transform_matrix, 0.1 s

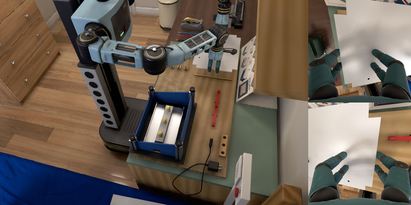R 571 18 931, 2 23 -97, -1 -97 -23, 62, tips 19 -36 131, 19 42 130, -19 43 130, -19 -36 131. L 572 234 930, 2 -22 -97, -1 -97 22, 68, tips 19 35 131, 19 -49 131, -19 -50 131, -19 36 131. Base. Camera 587 -896 1793, -23 56 -79, 96 27 -9
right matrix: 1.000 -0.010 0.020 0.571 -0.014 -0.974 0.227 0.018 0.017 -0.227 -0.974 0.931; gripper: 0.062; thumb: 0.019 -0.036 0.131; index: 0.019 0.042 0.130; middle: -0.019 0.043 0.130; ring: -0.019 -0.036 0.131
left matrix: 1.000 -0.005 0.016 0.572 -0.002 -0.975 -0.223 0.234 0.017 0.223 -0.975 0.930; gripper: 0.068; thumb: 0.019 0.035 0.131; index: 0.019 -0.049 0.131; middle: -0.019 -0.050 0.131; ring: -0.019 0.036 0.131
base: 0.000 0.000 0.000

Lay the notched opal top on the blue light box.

right matrix: 0.999 0.005 0.045 0.561 -0.006 -0.971 0.238 0.000 0.045 -0.238 -0.970 0.987; gripper: 0.047; index: 0.019 0.032 0.130; middle: -0.019 0.032 0.130; ring: -0.019 -0.035 0.131
left matrix: 0.999 -0.020 0.039 0.563 -0.010 -0.973 -0.231 0.208 0.042 0.231 -0.972 0.986; gripper: 0.053; index: 0.019 -0.038 0.132; middle: -0.019 -0.038 0.132; ring: -0.019 0.035 0.131
